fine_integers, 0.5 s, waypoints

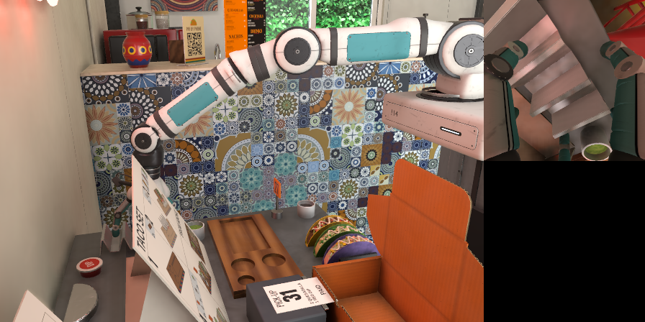R 761 -206 855, 7 0 -100, -100 1 -7, 150, tips 0 -83 146, 78 -25 147, 49 67 147, -49 67 147, -79 -25 147. Base. Camera 755 773 1360, -23 -92 -32, -97 25 -2
76050,-20632,85468,-21690,21968,-808,15048,0,-8336,14645,7844,-2542,14671,4877,6739,14669,-4873,6742,14669,-7875,-2543,14672,0,0,0

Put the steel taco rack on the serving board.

76119,-20624,85175,-21682,21959,-843,13451,0,-7383,14647,7027,-2239,14673,4358,6016,14671,-4354,6019,14671,-7057,-2340,14673,11,0,-4
